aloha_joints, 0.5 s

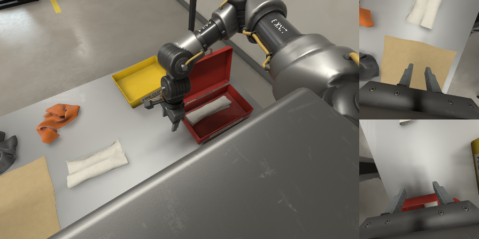R joints 87 30 -114 122 -60 -16 88, 402 -163 150, 1 16 -99, 100 -2 1, 69. L joints 98 66 -123 104 -60 3 36, 439 456 174, 1 -14 -99, -100 0 -1, 31. Torso joints 865. Base. Head -31 61. Camera 106 -34 743, 41 -25 -87, -52 -86 0
[1.711, 1.149, -2.142, 1.810, -1.039, 0.061, 0.632, 0.28, 1.510, 0.526, -1.991, 2.127, -1.043, -0.286, 1.538, 0.62, 0.865, 0.000, 0.000, 0.000, -0.543, 1.065]

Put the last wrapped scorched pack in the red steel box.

[1.714, 1.150, -2.141, 1.812, -1.042, 0.062, 0.633, 0.28, 1.450, 0.243, -1.935, 1.963, -1.034, -0.295, 1.693, 0.65, 0.864, 0.000, 0.000, 0.000, -0.543, 1.065]
